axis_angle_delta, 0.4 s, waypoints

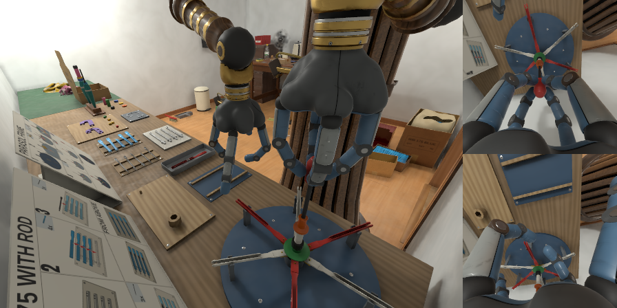R 479 -236 158, 0 0 -100, -17 99 0, 27, tips 0 -23 162, 146 0 157, 0 23 163, -146 0 158. L 624 -41 276, 0 0 -100, -99 -16 0, 19, tips 0 19 178, 18 0 178, 0 -20 178, -20 0 178. Base. Camera 930 -41 484, -76 -37 -53, -41 91 -5

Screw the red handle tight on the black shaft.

right gripper: 2.7; thumb: 0.0 0.0 0.0; index: -0.1 0.0 0.0; middle: 0.0 0.0 -0.1; ring: 0.0 0.0 0.1
left position: 0.0 0.0 0.0; rotation: 0.00 0.01 -1.00 46.9; gripper: 0.4; thumb: 0.0 -1.4 -0.8; index: -2.0 0.0 -1.2; middle: -0.1 2.0 -1.2; ring: 2.0 0.0 -1.1
base: 0.0 0.0 0.0
